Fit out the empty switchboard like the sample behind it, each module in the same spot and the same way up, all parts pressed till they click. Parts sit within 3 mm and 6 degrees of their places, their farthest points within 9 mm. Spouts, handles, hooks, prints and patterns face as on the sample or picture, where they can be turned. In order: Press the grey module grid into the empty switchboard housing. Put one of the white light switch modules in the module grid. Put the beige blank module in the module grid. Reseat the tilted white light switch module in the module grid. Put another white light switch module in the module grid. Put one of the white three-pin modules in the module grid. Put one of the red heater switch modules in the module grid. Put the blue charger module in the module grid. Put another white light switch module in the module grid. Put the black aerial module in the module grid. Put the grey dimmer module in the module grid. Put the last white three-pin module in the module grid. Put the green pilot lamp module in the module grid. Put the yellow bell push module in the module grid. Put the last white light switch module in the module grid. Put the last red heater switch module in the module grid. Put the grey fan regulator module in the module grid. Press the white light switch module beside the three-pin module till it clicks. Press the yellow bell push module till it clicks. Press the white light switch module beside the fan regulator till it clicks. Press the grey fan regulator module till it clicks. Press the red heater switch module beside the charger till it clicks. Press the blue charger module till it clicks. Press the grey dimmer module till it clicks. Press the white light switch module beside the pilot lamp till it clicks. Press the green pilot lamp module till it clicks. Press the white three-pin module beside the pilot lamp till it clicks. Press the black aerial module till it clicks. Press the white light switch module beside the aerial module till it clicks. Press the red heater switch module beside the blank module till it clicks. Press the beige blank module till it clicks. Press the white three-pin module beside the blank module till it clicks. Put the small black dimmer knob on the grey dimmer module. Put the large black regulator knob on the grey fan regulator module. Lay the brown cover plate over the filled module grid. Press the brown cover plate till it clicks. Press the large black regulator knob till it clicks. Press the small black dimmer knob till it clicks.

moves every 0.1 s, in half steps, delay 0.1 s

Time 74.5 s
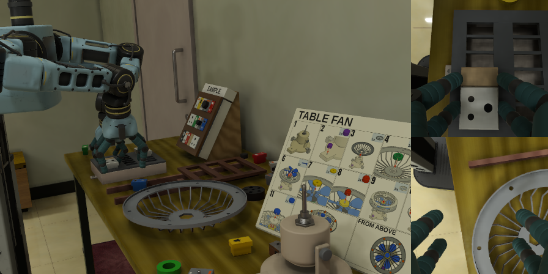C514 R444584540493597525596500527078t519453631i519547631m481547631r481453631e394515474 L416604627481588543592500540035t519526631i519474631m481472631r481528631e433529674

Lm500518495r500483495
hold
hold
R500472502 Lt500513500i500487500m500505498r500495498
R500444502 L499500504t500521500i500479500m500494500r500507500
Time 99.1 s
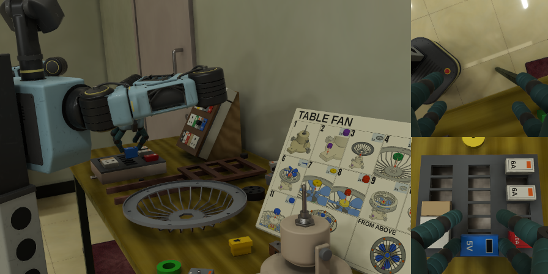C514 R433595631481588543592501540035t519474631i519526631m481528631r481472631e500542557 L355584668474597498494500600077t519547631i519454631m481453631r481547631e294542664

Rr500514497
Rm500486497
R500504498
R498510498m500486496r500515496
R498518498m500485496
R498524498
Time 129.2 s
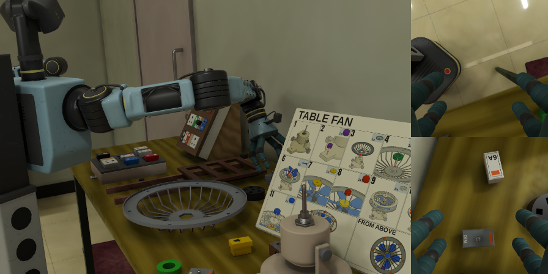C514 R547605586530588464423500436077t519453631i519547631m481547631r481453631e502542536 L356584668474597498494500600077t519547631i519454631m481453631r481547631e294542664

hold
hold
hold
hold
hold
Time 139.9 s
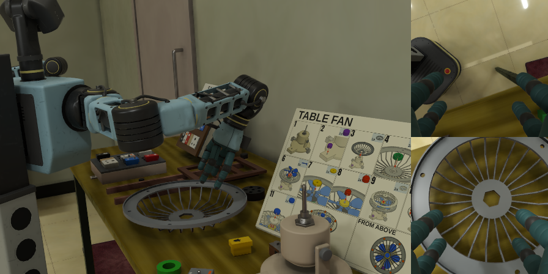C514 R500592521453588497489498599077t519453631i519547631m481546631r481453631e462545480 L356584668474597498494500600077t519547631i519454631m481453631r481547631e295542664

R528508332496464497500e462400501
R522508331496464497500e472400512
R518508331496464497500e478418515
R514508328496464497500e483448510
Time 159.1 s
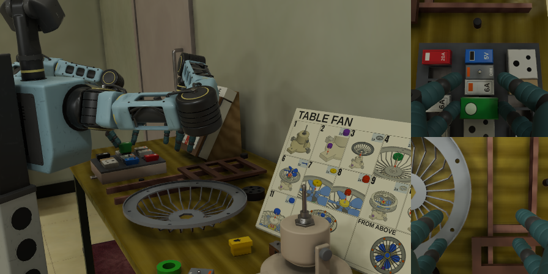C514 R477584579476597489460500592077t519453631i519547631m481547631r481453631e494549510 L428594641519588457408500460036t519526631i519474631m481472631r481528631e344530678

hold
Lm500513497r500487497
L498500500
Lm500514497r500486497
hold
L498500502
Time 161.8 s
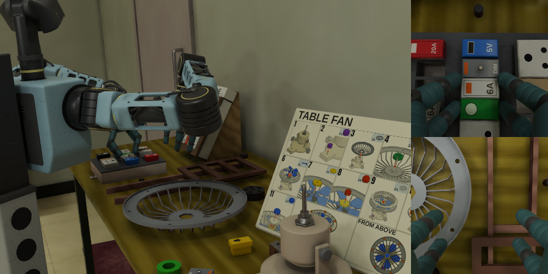C514 R477584579476597489460500592077t519453631i519547631m481547631r481453631e494549510 L429604641519589458408501460036t519526631i519474631m481473631r481528631e346534678

Lm500521494r500478494
R499498496500502500500 Lt500506500i500494500m500515495r500484495
R505494474500512502500 Lt500518500i500482500m500501499r500498499
R515488447500526502500 L496502497t500520500i500480500m500495500r500504500
R528492409499548506500e419470393 L496498497m500492500r500507500
R540502376499564508500e380466369 L496492497m500489501r500509501
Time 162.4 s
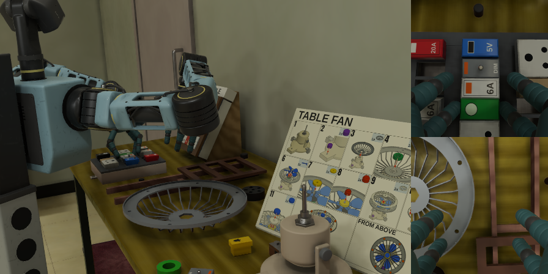C514 R478583574474596491468500595077t519453631i519547631m481547631r481453631e488546501 L429604641519589458408500460069t519544631i519458631m481470631r481530631e346534678

R547512353499576510500e352466370 L498482498m500487500r500513500
R551520341499582510500e341470390 L496472499m500488500r500512500
R553524340499584510500e347478418 L492456503m500489500r500509500
R555528340501584510500 L481442508502500500500m500491499e474472495
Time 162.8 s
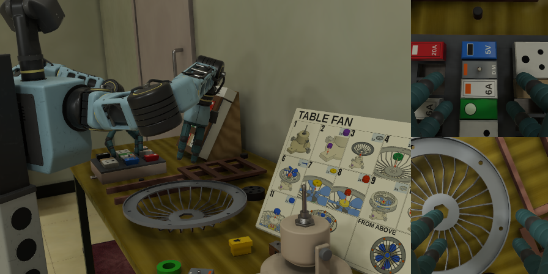C514 R487585550467594504511499599077t519453631i519547631m481547631r481453631e463541481 L428601641519589458408501460078t519547631i519453631m481458631r481543631e345533678

R555530340503582510500 L443438521506500503500m500495500r500503500e438468494
R555534340503582508500 L401442533507500505500m500499500e398474491
R555536340503582508500 L365452545511500506500m500501500e365488484
R555538340503580506500 L346458549511500506500e350506474
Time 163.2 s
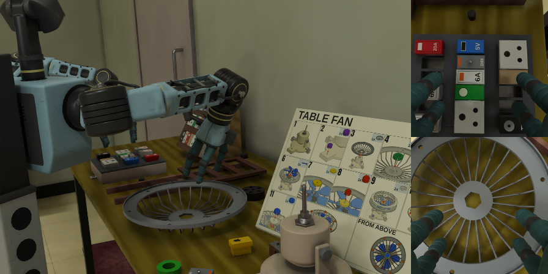C514 R497590525467592523555499583077t519453631i519547631m481547631r481453631e446540476 L418592645518590461409501459078t519547631i519453631m481452631r481547631e330529677

R555540342503580506500 L340464552513500508500e345522464
R555544344503578504500 L340470552513500510500e351540454
R551546357503570504500 L340474552513502510500e358556443
R544546377504560503500 L342478550513502510500e369568435
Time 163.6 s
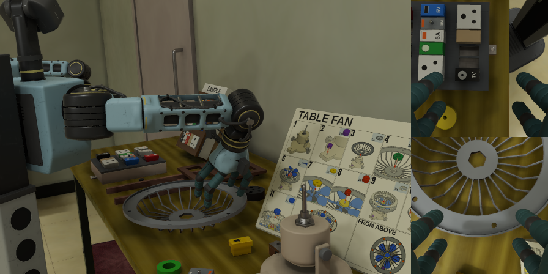C514 R506597499478589539587500550077t519453631i519547631m481547631r481453631e443543475 L392586654516593468409502459078t519547631i519453631m481453631r481547631e304534670

R532544409502544500500 L353484547513502510500
R522542440500530500500 L370490541511500509500
R512530467498516500500 L397500535509500507500
L422506526507500507500
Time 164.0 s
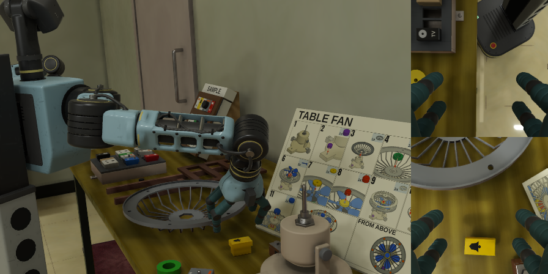C514 R512604484487588546596500527077t519453631i519547631m481547631r481453631e445546475 L369583661513596474409502459078t519547631i519453631m481453631r481547631e288547658

L454508516
hold
hold
hold
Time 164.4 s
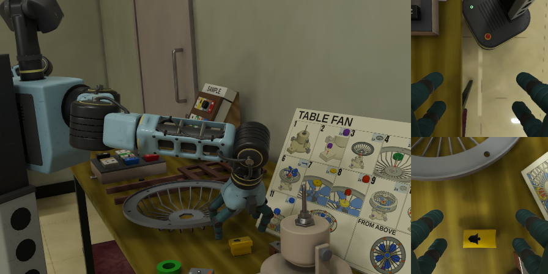C514 R512605483488588546597500525077t519453631i519547631m481547631r481453631e445546475 L361584664511596476409501459078t519547631i519453631m481453631r481547631e285551655

hold
hold
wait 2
R502500502
hold
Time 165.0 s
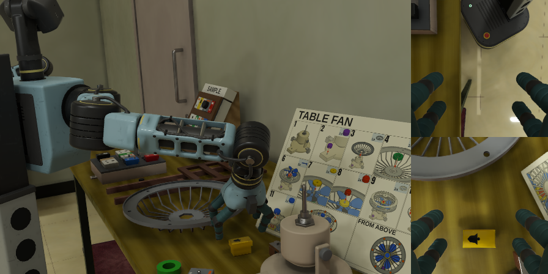C514 R512605483488588545597500525077t519453631i519547631m481547631r481453631e445546475 L361584664511597476409500459078t519547631i519453631m481453631r481547631e285550655

hold
hold
hold
R496512503t500511500i500489500m500488500r500511500
R495524505500502500500
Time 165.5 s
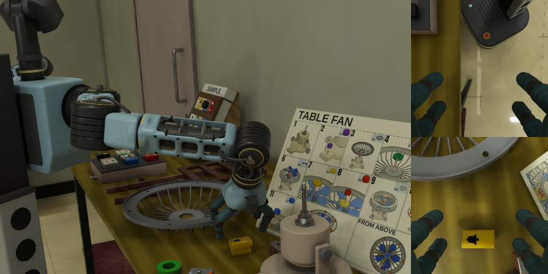C514 R512606484488588545597500525074t519455631i519545631m481545631r481455631e445546475 L361584664511597476409500459078t519547631i519453631m481453631r481547631e285550655

R495530505t500511500i500489500m500489500r500511500
R497526504t500512500i500489500m500488500r500511500
R498516502t500507500i500492500m500493500r500508500
Rt500505499i500492499m500492499r500508499
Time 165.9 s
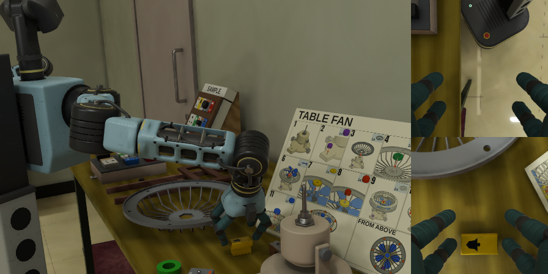C514 R512610484488588546597500524045t519470631i519532631m481531631r481468631e445548475 L361584664511597476409500459078t519547631i519453631m481453631r481547631e285550655

Rt500504500i500496500m500495500r500505500
R498496502t500505499i500493499m500493499r500507499
R498472502t500511497i500485496m500483496r500517496
R495446507500496500500t500515495i500476492m500474491r500526491
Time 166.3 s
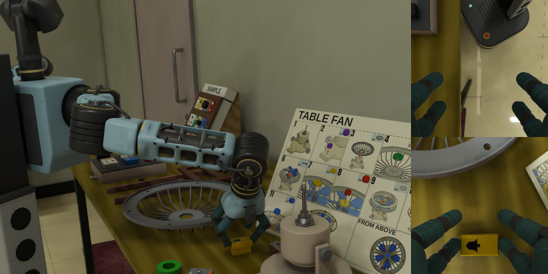C514 R512610484488588545597500524031t519477630i519524630m481528631r481471631e445547475 L361584664511597476409500459078t519547631i519453631m481453631r481547631e285550655

R483424536500480500500t500497501i500503501m500497500r500503500 L498500502
R467414570500460500500i500510503r500503500
R452420607500442500500
R441432627500430500500r500505500
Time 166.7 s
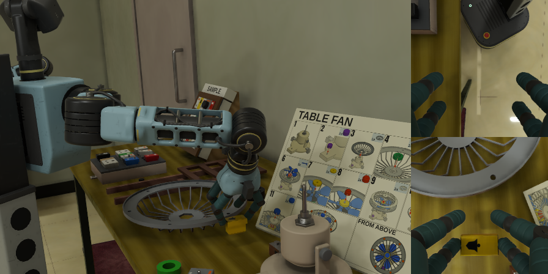C514 R508597494481589542591500541032t519475631i519523631m481529632r481471632e442542475 L361584664511597476409500459078t519547631i519453631m481453631r481547631e285550655

R435446641502422500500m500495499r500505499
R432456646502418502500m500494499r500506499
R430464648502416502500
R430468648502416502500m500493499r500507499
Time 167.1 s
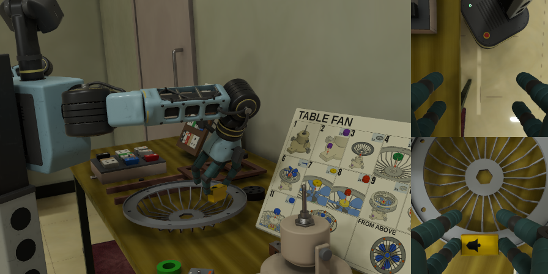C514 R497589517465589529564500577036t519474631i519526631m481529632r481471632e444539475 L361584664510597476409500459078t519547631i519453631m481453631r481547631e285550655

R430472650502414502500m500493498
R430474652502414502500m500492498r500507498e605510530
R430478652502414502500r500508498e629518547
R429480654502414502500m500491498e650526570
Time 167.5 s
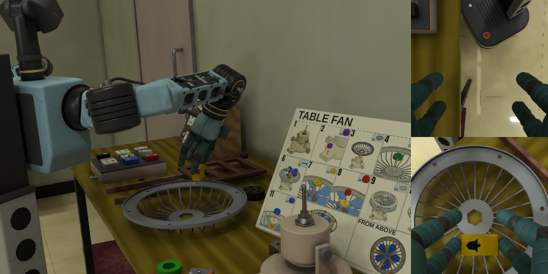C514 R485584542455589508520501598036t519474631i519526631m481528631r481471631e460540480 L361584664511597476409500459078t519547631i519453631m481453631r481547631e285551655

R431484654504412503500r500509498e666530604
R431486656504412503500e673542642
R431488656504412503500m500490498r500510498e664552681
R431488658504412503500
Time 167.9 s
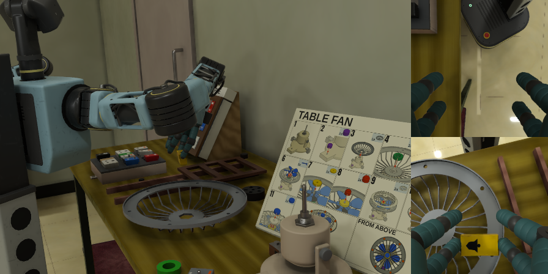C514 R474582567456588485470501595036t519474631i519526631m481528631r481472631e488546500 L361584664510597476409500459078t519547631i519453631m481453631r481547631e285550655

R433490659502412500500m500489498
R433492659502412500500r500511498e568530751
R431496658502412500500e528496746
R431498658502412500500m500488497r500512497e492462731 Le500498502
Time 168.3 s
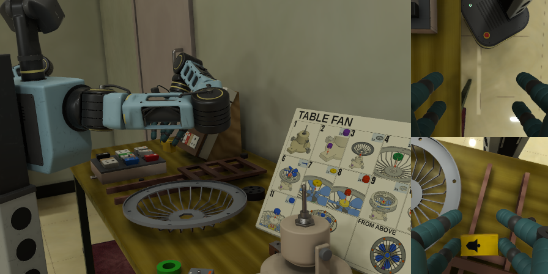C514 R464581592468588465427501569036t519474631i519526631m481528631r481472631e502552541 L361584665510597476409500459078t519547631i519453631m481453631r481547631e285551655

R433502657502412500500e462442715
R435506657504414501500r500513497e434432699
R439510655504414501500m500487497e407430686
R439514655504414499500e385438669
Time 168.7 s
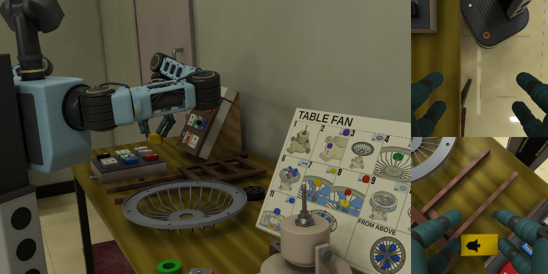C514 R454581618487587453403499525036t519474631i519526631m481528631r481472631e494543575 L361584665510597476409500459078t519547631i519453631m481453631r481547631e285551655

R442520652504416499500m500486497r500514497e367448650
R442528648504420499500e350454632
R451538631504428499500e349466607
R459544612504438499500m500485497r500515497e358484582
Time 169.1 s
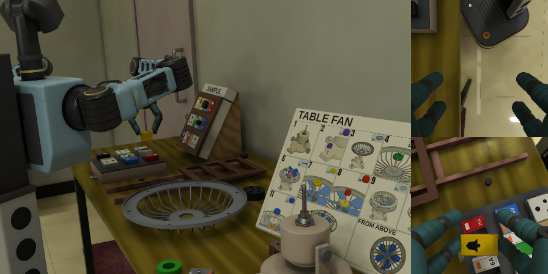C514 R445586643509587452402499480036t519474631i519526631m481528631r481472631e470535599 L361584665510597476409500459078t519547631i519453631m481453631r481547631e285551655

R474548577506456499500r500515496
R486548547506472499500
R493536521m500484496r500516496
hold
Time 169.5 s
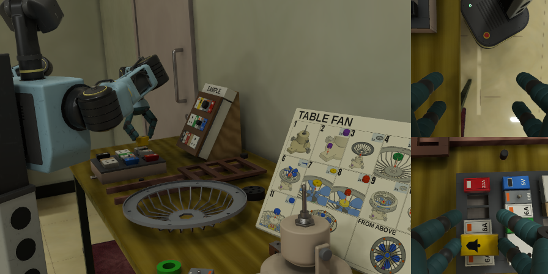C514 R442594653518588456408499461036t519474631i519526631m481528631r481472631e458537606 L361584665511597476409500459078t519547631i519453631m481453631r481547631e285550655

Rr500516496
Rm500483496r500517496
hold
hold
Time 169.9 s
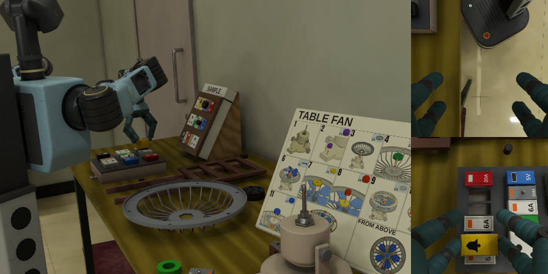C514 R442595654519588457408500460036t519474631i519526631m481528631r481472631e457537606 L361584665511597476409500459078t519547631i519453631m481453631r481547631e285551655

Rm500482495r500518495
hold
R503498494m500481495
hold
Rr500519495
Rm500480494
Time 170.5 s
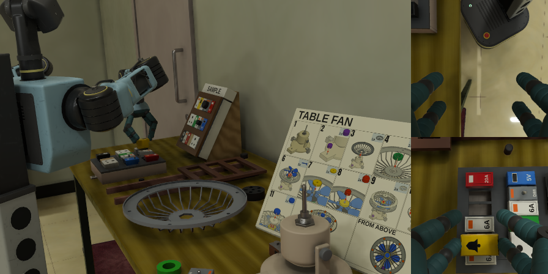C514 R442594654519588457408500460036t519474631i519526631m481528631r481472631e458537606 L361584665511597476409500459078t519547631i519453631m481453631r481547631e285551655

hold
Rr500520495
Rm500480494
R499504496m500479494r500520494
R499512496r500521494
R499520496502500502500
R499524496
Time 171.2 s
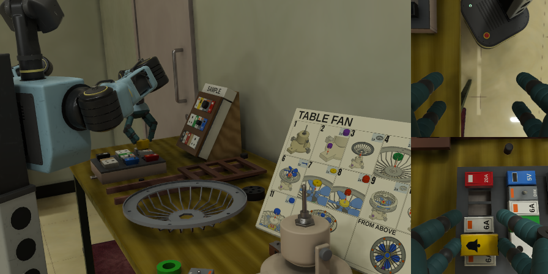C514 R442596654519588457408500460036t519474631i519526631m481528631r481472631e458538606 L361584665511597476409500459078t519547631i519453631m481453631r481547631e285551655

R501524496m500478494r500522494
R501522496m500478493
R501522496r500522493
R500522498
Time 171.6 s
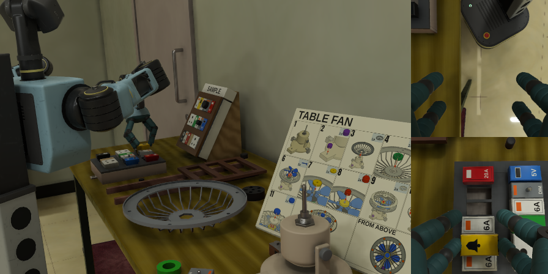C514 R442600653518589458408499460036t519474631i519526631m481528631r481472631e459540606 L361584665511597476409500459078t519547631i519453631m481453631r481547631e285551655

R500522498m500477493r500523493
R500522498
R501524496m500477493
Rr500524493
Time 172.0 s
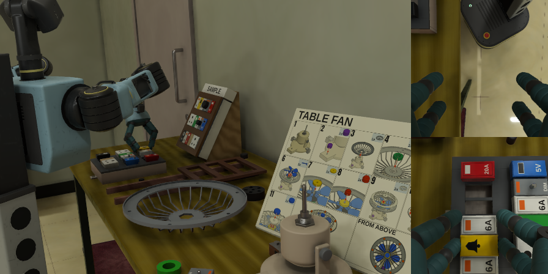C514 R441603654518589458408499460036t519474631i519526631m481527631r481472631e458542606 L361584664511597476409500459078t519547631i519453631m481453631r481547631e285550655

hold
Rm500476493
Rr500525492
hold
Rt500494500i500507500m500482494r500519494
R501502496t500482500i500519500m500495498r500506498
R501500496t500480500i500520500m500501499r500500499
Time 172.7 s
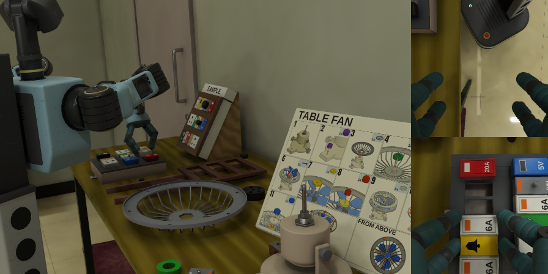C514 R441604654518589458408500460042t519471631i519529631m481528631r481472631e459542606 L361584664511597476409500459078t519547631i519453631m481453631r481547631e285550655

R501498496m500505500r500497500
R500494498m500508501r500494501
R501484496m500510501r500491501
R501472496500502500500m500513500r500487500e494480499
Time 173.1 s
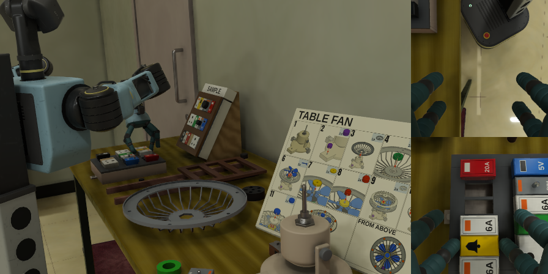C514 R442604654518589458408499460076t519453631i519546631m481533631r481468631e459541606 L361584665511597476409500459078t519547631i519453631m481453631r481547631e285551655

R503456492500504500500m500512500r500488500e501476496
R512446487500512500500r500491500e509470491
R534450468500538500500r500494500
R560464445500566500500
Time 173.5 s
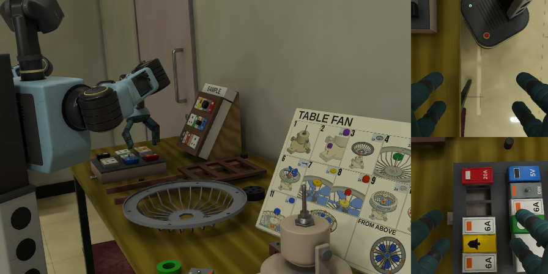C514 R442597653516589457407500464077t519453631i519546631m481546631r481455632e461537604 L361584665511597476409500459078t519547631i519453631m481453631r481547631e285551655

R580478428500590500500
R589488419500602500500e616486412
R592494415498606500500e612488398
R592496415498608500500e604490386
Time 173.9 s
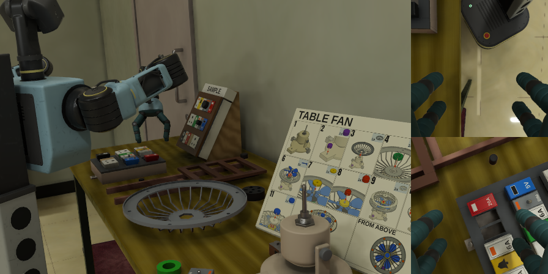C514 R455593642494589455401500512077t519453631i519547631m481547631r481453631e480534590 L361584665511597476409500459078t519547631i519453631m481453631r481547631e285551655

R592498417498608502500e595498375
R593500419498608502500e582500366
R595502420498608502500
R595504422498608502500
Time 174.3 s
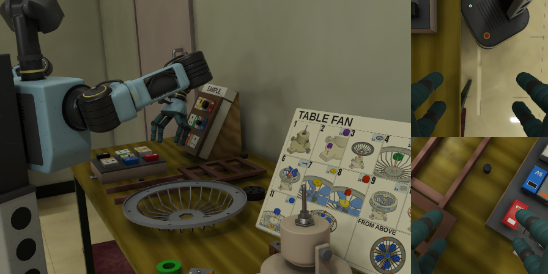C514 R469593629469589467426500568077t519453631i519547631m481547631r481453631e495533568 L361584665511596476409500459078t519547631i519453631m481453631r481547631e285551655

R597504422500606502500
R597504424500606500500
R599506424500606500500e513520354
R598506426498606500500
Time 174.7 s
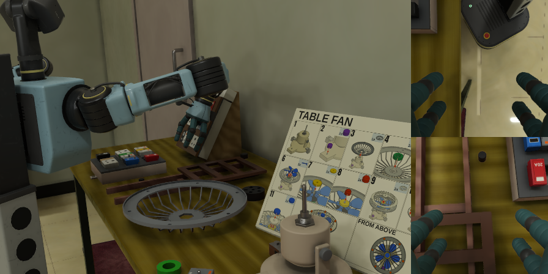C514 R485594617455589491480499598077t519453631i519547631m481547631r481453631e501537543 L361584664511596476409500459078t519547631i519453631m481453631r481547631e285551655

R598506426500606502500 L498500498
R600508426500604502500
R603508425500604500500
R603508425498606500500
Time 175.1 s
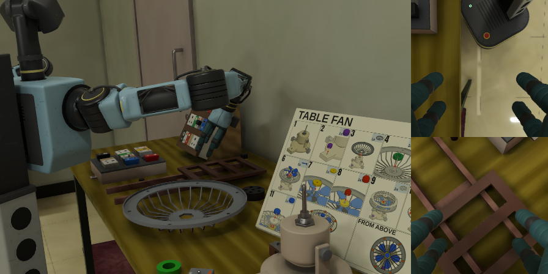C514 R502595606457588519540499592077t519453631i519547631m481547631r481453631e498543521 L361584664511597476409500459078t519547631i519453631m481453631r481547631e285551655

R603508423498606500500
R605510423500606500500
R605510421500606498500
R607512421500606498500
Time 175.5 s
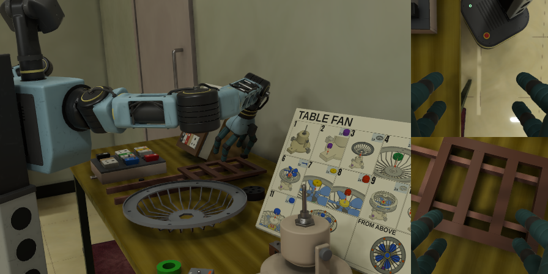C514 R520597593475588540585500552077t519453631i519547631m481547631r481453631e492551505 L361584664511597476409500459078t519547631i519453631m481453631r481547631e285551655

R607512419498606498500e460540450
R609512419498606500500
R607514419500606498500
R603516419500604498500
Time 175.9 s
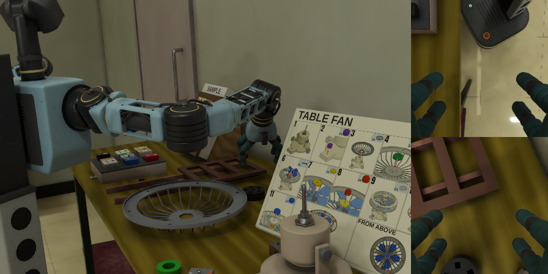C514 R539599580502588547600501493077t519453631i519547631m481547631r481453631e486557498 L361584664511597476409500459078t519547631i519453631m481453631r481547631e285551655

R595516424500594498500
R583518432498582498500
R563522450498562498500
R545526466498544498500
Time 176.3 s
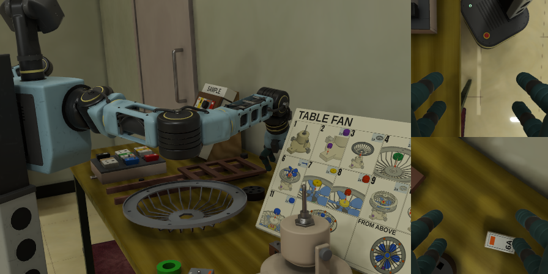C514 R555602568526588539583501444077t519453631i519547631m481547631r481453631e484558496 L361584664511597476409500459078t519547631i519453631m481453631r481547631e285551655

R523518481498524498500
R509510491
Re498508500
hold
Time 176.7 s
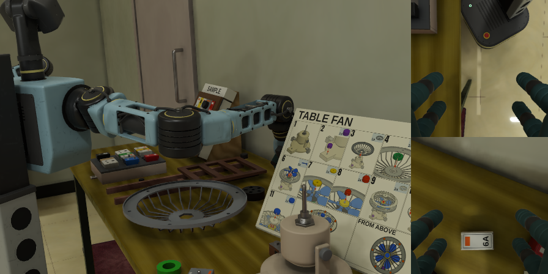C514 R560605564532588535573500432077t519453631i519547631m481547631r481453631e484558496 L361584664511597476409500459078t519547631i519453631m481453631r481547631e285551655

hold
hold
hold
R498510502t500512500i500488500m500489500r500511500
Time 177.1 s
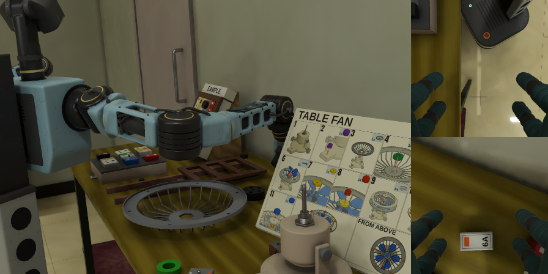C514 R560605564532588534573500432077t519453631i519547631m481547631r481453631e484558496 L361584664511597476409500459078t519547631i519453631m481453631r481547631e285551655

R495524505500498500500
R495530505t500512500i500488500m500489500r500511500
R497526504t500512500i500488500m500489500r500511500
R498516500t500505500i500490500m500489500r500511500
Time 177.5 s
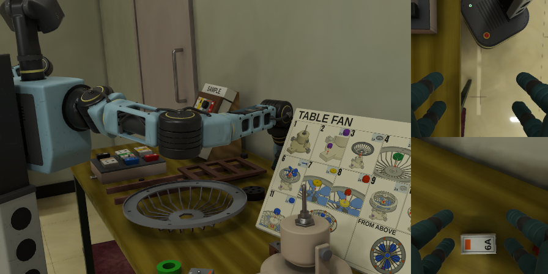C514 R559610565532588535574500433050t519467631i519534631m481535631r481465632e484558496 L361584664511597476409500459078t519547631i519453631m481453631r481547631e285551655

Rt500505500i500495500m500495500r500505500
Rt500504500i500496500m500495500r500505500
R498496500t500506499i500494498m500493498r500507498
R496474501500498500500t500510497i500485496m500484496r500516496
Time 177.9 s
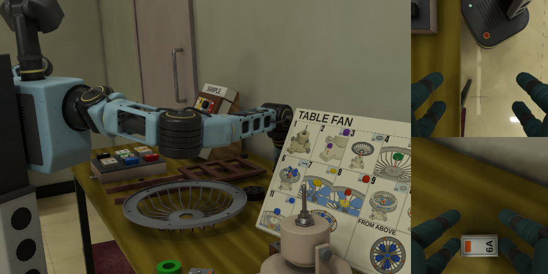C514 R559611565532588535574500433036t519474631i519527631m481529631r481471632e484558496 L361584664511597476409500459078t519547631i519453631m481453631r481547631e285551655

R487450506500492500500t500514495i500477492m500476492r500524492
R455438522500466500500t500497501i500503501m500498500r500503500
R420440542500438500500m500498500r500503500
R387452560500414500500i500514504m500497500e491512493
